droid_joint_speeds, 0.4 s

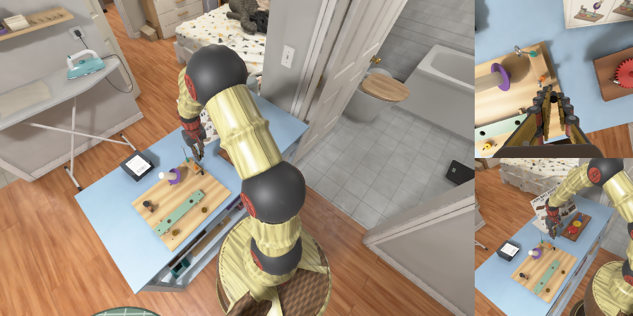R joints 12 17 33 94 1 37 -1, 566 -112 159, 0 1 -100, -21 -98 -1, 11. Torso joints 347. Base. Camera 31 142 967, 41 -39 -83, -68 -73 0

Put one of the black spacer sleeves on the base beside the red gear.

[0.43, 0.11, 0.00, -0.09, 0.01, -0.01, -0.82, 0.97, 0.000, 0.000, 0.000, 0.000]
